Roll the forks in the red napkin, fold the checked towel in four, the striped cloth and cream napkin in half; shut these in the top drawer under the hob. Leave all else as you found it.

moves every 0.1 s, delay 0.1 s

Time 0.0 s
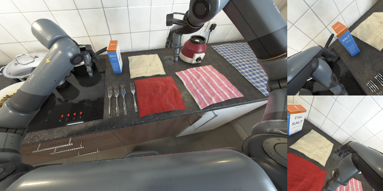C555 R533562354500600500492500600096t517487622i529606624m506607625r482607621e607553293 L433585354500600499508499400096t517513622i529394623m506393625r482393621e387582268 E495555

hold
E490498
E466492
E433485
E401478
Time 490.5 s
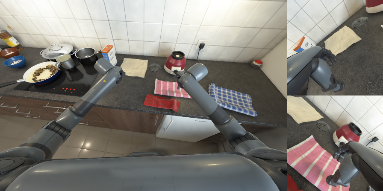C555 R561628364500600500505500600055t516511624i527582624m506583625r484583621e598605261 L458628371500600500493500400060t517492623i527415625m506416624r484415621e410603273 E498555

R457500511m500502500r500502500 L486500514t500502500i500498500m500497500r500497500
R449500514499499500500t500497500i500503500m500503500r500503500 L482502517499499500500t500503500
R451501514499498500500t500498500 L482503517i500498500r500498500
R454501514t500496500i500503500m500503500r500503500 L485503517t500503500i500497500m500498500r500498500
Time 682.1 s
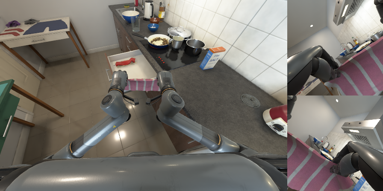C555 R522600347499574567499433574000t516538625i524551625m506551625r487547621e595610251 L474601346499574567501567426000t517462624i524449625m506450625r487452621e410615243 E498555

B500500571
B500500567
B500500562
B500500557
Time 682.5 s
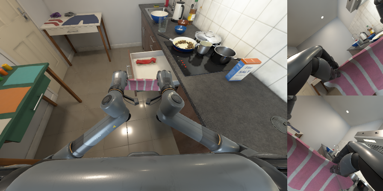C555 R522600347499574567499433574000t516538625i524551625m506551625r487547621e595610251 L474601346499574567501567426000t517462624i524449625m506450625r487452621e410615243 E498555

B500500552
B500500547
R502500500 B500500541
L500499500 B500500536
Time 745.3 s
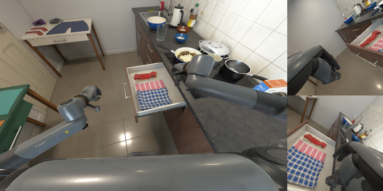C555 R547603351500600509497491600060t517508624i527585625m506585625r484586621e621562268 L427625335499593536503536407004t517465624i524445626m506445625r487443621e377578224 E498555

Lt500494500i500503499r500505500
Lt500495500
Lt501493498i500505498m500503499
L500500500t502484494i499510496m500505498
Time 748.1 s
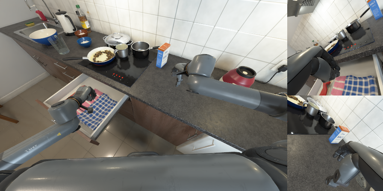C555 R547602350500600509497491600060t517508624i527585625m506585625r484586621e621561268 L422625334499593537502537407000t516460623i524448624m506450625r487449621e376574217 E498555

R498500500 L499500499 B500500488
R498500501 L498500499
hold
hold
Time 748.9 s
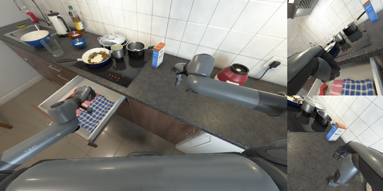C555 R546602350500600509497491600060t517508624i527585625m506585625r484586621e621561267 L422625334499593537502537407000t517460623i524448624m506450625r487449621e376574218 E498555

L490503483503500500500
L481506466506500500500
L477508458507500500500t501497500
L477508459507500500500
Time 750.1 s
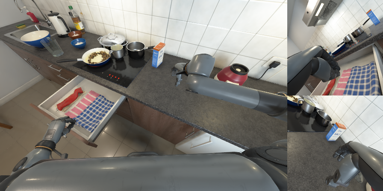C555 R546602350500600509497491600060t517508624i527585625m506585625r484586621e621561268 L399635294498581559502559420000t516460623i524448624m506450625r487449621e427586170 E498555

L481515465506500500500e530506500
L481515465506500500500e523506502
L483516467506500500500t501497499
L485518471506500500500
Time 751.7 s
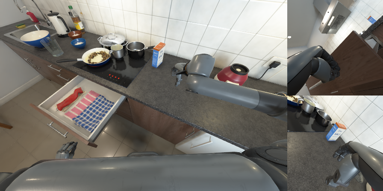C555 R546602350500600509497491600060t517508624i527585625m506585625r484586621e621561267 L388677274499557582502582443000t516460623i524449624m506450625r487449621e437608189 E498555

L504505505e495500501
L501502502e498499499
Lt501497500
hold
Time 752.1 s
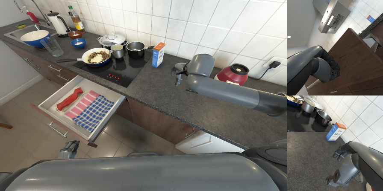C555 R546602350500600508497492600060t517508624i527585625m506585625r484586621e621561267 L389679276498557582502582443000t517460623i524449624m506450625r487449621e434608189 E498555

hold
L501500502
L502501503e498499499
L503501505e496498499
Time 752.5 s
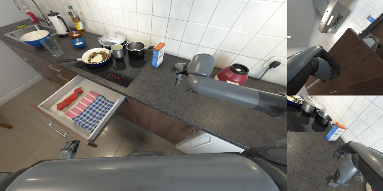C555 R546602350500600509497491600060t517508624i527585625m506585625r484586621e621561267 L389679276498557582502582443000t517460623i524449624m506450625r487449621e434608189 E498555

L503500505t500498499e497498499
L504499507i500502500e498498499
L504500508e497499499
L505500510i500501500e497500500
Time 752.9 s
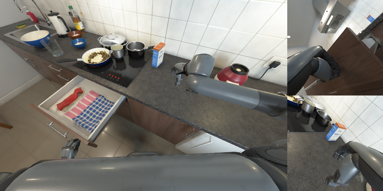C555 R546602350500600509497491600060t517508624i527585625m506585625r484586621e621561268 L391679279498557582502582443000t516461623i524450624m506450625r487449621e433608189 E498555

L507500513e499501502
L508501515e501502503
L509501516i500499500e502503505
L509500518
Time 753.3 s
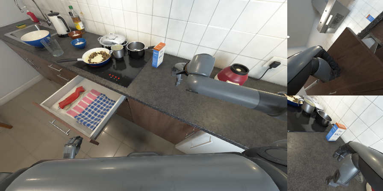C555 R546602350500600509497491600060t517508624i527585625m506585625r484586621e621561268 L393679283498557582502582443000t516461623i524451624m506450625r487449621e432608189 E498555

L510500519
L510500519e501504504
L510500519e497502503
L511500519e498502505
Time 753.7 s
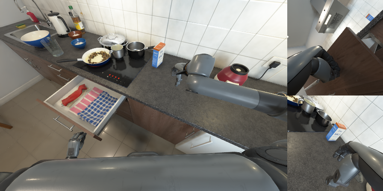C555 R546602350500600509497491600060t517508624i527585625m506585625r484586621e621561268 L397679290498557582502582443000t516461623i524450624m506450625r487449621e433609191 E498555

L511500520
L511500520500500500500i500499500
L511500520t501497498e501505506
L511499520e497503505
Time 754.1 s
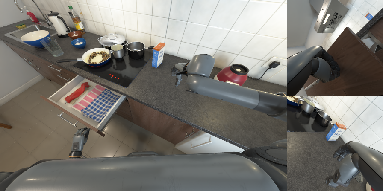C555 R546602350500600509497491600060t517508624i527585625m506585625r484586621e621561268 L401679298498557582502582443000t516461623i524450624m506450625r487449621e433611194 E498555

L511499520t500498499e498504507
L511500520e502505509
L511500519e503506509
L511500520e500505508
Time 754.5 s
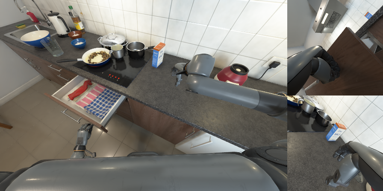C555 R547602350500600509497491600060t517508624i527585625m506585625r484586621e621561268 L404679305498558582502582443000t515461623i524451623m506450625r487449621e432612196 E498555

L511499520e497504508
L511500519i500498501e499504509
L510500519e501505510
L511500519e500505510
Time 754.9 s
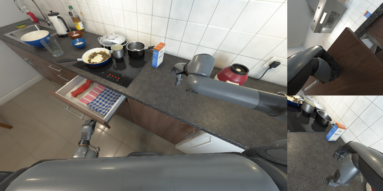C555 R547602350500600509497491600060t517508624i527585625m506585625r484586621e621561268 L408679312498557582502582443000t515461623i524451623m506450625r487449621e432614199 E498555

L511499520e497504509
L511499520e499504510
L510499520
L511499519
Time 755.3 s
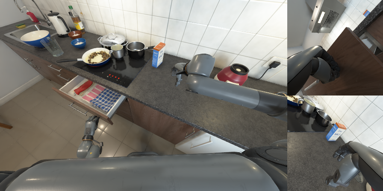C555 R547602350500600509497491600060t517508624i527585625m506585625r484586621e621561268 L412679320498558582502582442000t515462623i524451623m506450625r487449621e432616203 E498555

L511500519
L511500520
L511500520
L511499520
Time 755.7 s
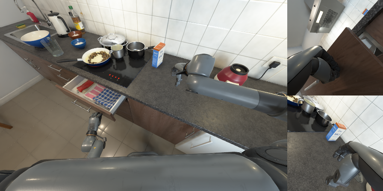C555 R546602350500600509497491600060t517508624i527585625m506585625r484586621e621561268 L416679327498558582502582443000t515462623i524451623m506450625r487449621e433618208 E498555

L511499519
L511499519
L511499519
L511499520
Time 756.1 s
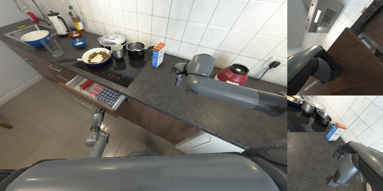C555 R547602350500600509497491600060t517508624i527585625m506585625r484586621e621561268 L420679335498558582502582442000t515462623i524451623m506450625r487449621e435620213 E498555

L511499520
L511500520
L511499519t501498499
L511499519
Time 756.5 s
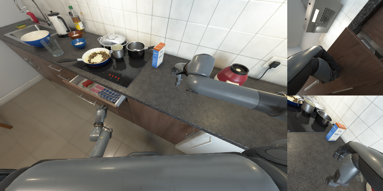C555 R546602350500600509497491600060t517508624i527585625m506585625r484586621e621561268 L424680342498558582502582443000t515462623i524451623m506450625r487449621e437622219 E498555

L511499519
L511499520i500497501
L511499520
L511499519
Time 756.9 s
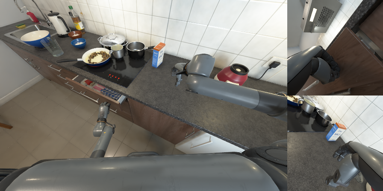C555 R546602350500600509497491600060t517508624i527585625m506585625r484586621e621561268 L428679351498558582501582442000t515462623i524452623m506450625r487449621e440623227 E498555

L511500519
L510499518
L510499518
L509499517
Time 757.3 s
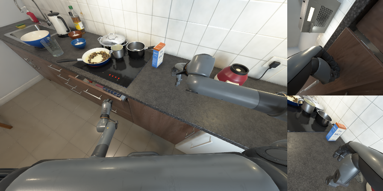C555 R547602350500600509497491600060t517508624i527585625m506585625r484586621e621561268 L431679357498557582501582443000t515462623i524451623m506450625r487449621e442623232 E498555

L509500516
L509499515
L508499514
L508499513
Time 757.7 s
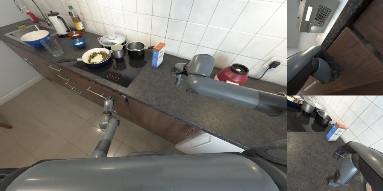C555 R546602350500600509497491600060t517508624i527585625m506585625r484586621e621561268 L435679363498557582502582443000t515462623i524451623m506450625r487449621e443623237 E498555

L507499512
L507499511
L506499510
L505499509
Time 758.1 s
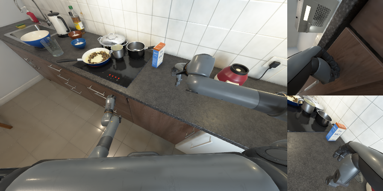C555 R546602350500600509497491600060t517508624i527585625m506585625r484586621e621561267 L437680367498558582501582442000t515462623i524451623m506450625r487449621e444623242 E498555

L505499508
L504499507
L504499506
L503499504
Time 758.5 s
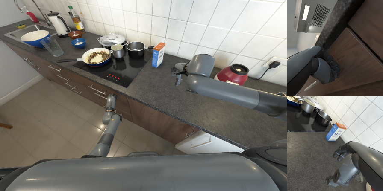C555 R546602350500600509497491600060t517508624i527585625m506585625r484586621e621561267 L438679370498557582501582443000t515462622i524450624m506450625r487449621e445623245 E498555

L501500502
L500500501t501492498i500503499m500502499
Lt503480492i499511495m500506497
L500500500t503476489i499513494m500507496
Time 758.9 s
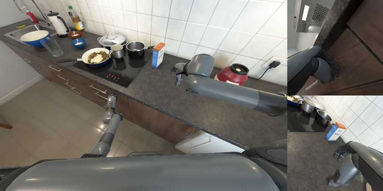C555 R546602350500600509497491600060t517508624i527585625m506585625r484586621e621561267 L439679370498557582501582443000t516459622i524449624m506450625r487449621e445623246 E498555

Lt502486494i499508496m500505497
Lt502495498i500503499m500502499
Lt501503501i500499501m500499500
L500500501
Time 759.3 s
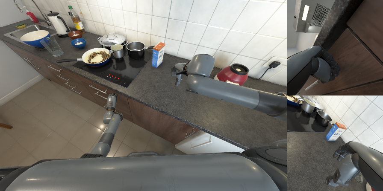C555 R546602350500600509497491600060t517508624i527585625m506585625r484586621e621561267 L439679370498557582501582443000t516458622i524448625m506449625r487449621e445623246 E498555

L501500503
L502500503m500501500
L502500503
L502500503
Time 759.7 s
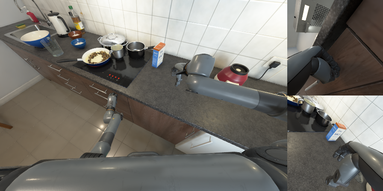C555 R546602350500600509497491600060t517508624i527585625m506585625r484586621e621561267 L439679371498557582502582443000t516460622i524449625m506449625r487449621e446622247 E498555

L502500503i500499500
L502501504
L503501504
hold
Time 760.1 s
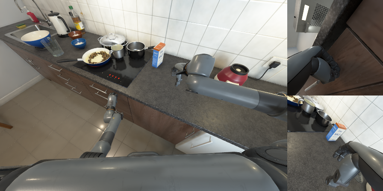C555 R546602350500600509497491600060t517508624i527585625m506585625r484586621e621561268 L439679372498557582502582443000t515461622i524451624m506450625r487449621e446622248 E498555

Li500497501
R501501501 L503501503
hold
R500500500 L503501501
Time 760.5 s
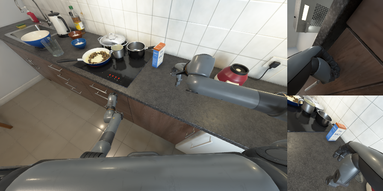C555 R547602350500600509497491600060t517508624i527585625m506585625r484586621e621561268 L439679372498557582502582443000t515461622i524451623m506450625r487449621e446622248 E498555

R498500497 L500499489499500500500
R496500493 L496497475498500500500
R495500489 L491496467498500500500
R494499488t500497500i500503500m500503500r500503500 L491494467498500500500
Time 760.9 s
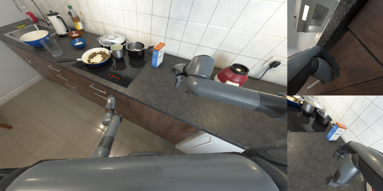C555 R545602348500600509497491600060t517508624i527585625m506585625r484586621e621561266 L438678365498559581502581441000t516461622i524448625m506449625r487449621e446623240 E498555

R493500489 L491492469496500500500t500501500i500498500m500498500r500497500
R492500490m500503500r500502500 L491491471494500500500t500503501i500495501m500496500r500496500
R491500490500499500500t500496500i500504500m500504500r500504500e494529498 L492489471493500500500t499510501i501488501m500488501r499489500
R493500490t500497500i500503500m500503500r500502500e485559493 L493487471493500500500t500505501i501494500m500494500r500495500
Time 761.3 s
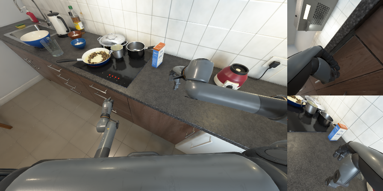C555 R542602343500600509497491600066t517506624i527588625m506588625r484588621e621562267 L434675351498565576502576435000t516462623i524445625m506447625r487446621e446623224 E498555

R494500489t500494500i501506500m500506500r499506500e473576489 L493486473494500500500t500507501i501493500m500492500r499492500
R497499489t500497500i500502500m500503500r500502500e461578486 L493485475494500500500t501502500i500498499m500498499r500498500
R497500491t500493500i501506500m500506500r499506500e455568486 L493484477493500499500t501507500i501494500m500493500r499493500
R496501491500501499500t500497500i500503500m500503500r500503500e454554487 L492484479493500499500t501501500i500499500m500498500r500499500
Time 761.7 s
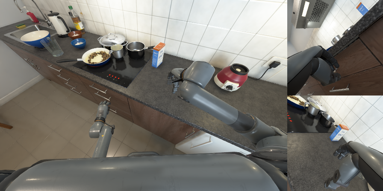C555 R540602339499600509496491600076t517500624i528593625m506593625r483593621e610591262 L431669339498572569502569428015t516469624i525437625m506438624r486438621e445620210 E498555

R496500492t500495500i501505500m500506500r499506500e456541489 L491483481494500500500t500506500i501494500m500494500r499494500
R496500493e460532490 L491482483493500500500t501501500i500498500m500498500r500498500
R496500493500500500500t500496500i500504500m500505500r500504500e464525491 L492481484493500500500t501507500i501493500m500492500r499492500
R496500493t500497500i500503500r500503500e465520491 L492481485493500499500t500502500i500499500m500498500r500498500
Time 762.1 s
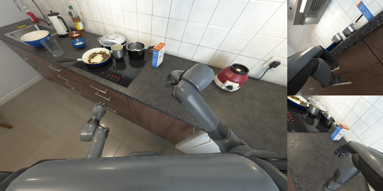C555 R539602335500600509497491600088t516495624i528599625m506599625r483599621e591611257 L427661331498579561502561421024t517474624i525432625m506433625r486433621e443616200 E498555

R496499493t501496499i500503500m500503500r500504500e467516492 L492480486493501500500t500507500i501494500m500493500r499494500
R496500493i500502500m500503500e469513492 L492479487493500500500t500502500i500499500m500499500r500499500
R496500494t500497499i500503499m500503500r500503500e472510493 L493478488493500500500t500506500i501493500m500494500r499493500
R497500495i500501500e475508493 L493477489493500499500t500501500i500498500m500499500r500498500
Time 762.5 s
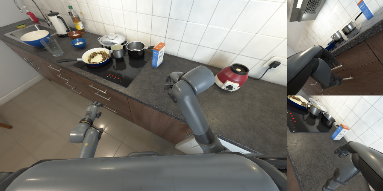C555 R537602332500600509497491600096t517491623i529603625m506603625r482603621e577619253 L424652324498585552502552415035t517479624i526428625m506427625r485428621e438612194 E498555

R498500495t500497499i500503499m500503500r500503500e477506493 L493476490492500500500t500506500i501494500m500493500r499493500
R498500496e480504494 L494477491493500500500t500511500i501490500m500490500r499490500
R498500498e488502497 L497485495496500500500t500516500i501485500m500485500r499486500
Re496500500 Lt500518500i502483500m500483500r498483500
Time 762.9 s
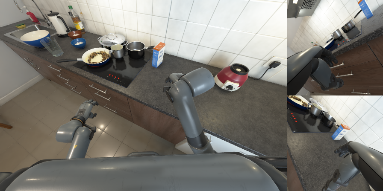C555 R536602330500600509497491600096t517488622i529606624m506606625r482607621e567622249 L421642320499590543503543410053t517488624i527418625m506418625r484418622e431608190 E498555

Lt500517500i502483500m500482500r499485499
Lt500517498i501485499m500483500r498483499
L500500500i501490498
hold
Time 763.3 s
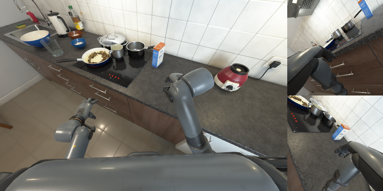C555 R536602330500600509497491600096t517487622i529606624m506606625r482607621e566622249 L421642320499591542502542409096t517510623i529396624m506396625r482397621e430608190 E498555

Li500498499
hold
hold
hold
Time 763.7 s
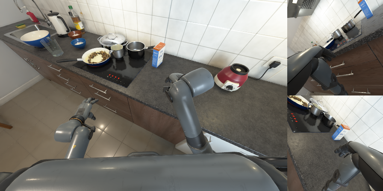C555 R536602330500600509497491600096t517487622i529606624m506606625r482607621e566622249 L421642320499591542502542409096t517513622i529394623m506393625r482393621e430608190 E498555

hold
hold
hold
hold
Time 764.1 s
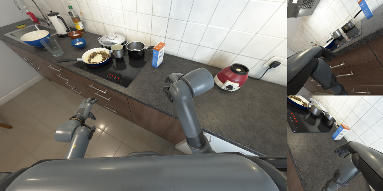C555 R536602330500600509497491600096t517487622i529606624m506606625r482607621e566622249 L421642320499591542502542409096t517513622i529394623m506393625r482393621e430608190 E498555

hold
hold
hold
hold
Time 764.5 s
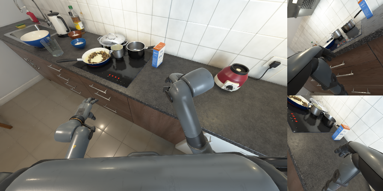C555 R536602330500600509497491600096t517487622i529606624m506606625r482607621e566622249 L421642320499591542502542409096t517513622i529394623m506393625r482393621e430608190 E498555

hold
hold
hold
hold
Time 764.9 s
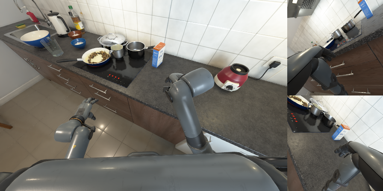C555 R536602330500600509497491600096t517487622i529606624m506606625r482607621e566622249 L421642320499591542502542409096t517513622i529394623m506393625r482393621e430608190 E498555

done
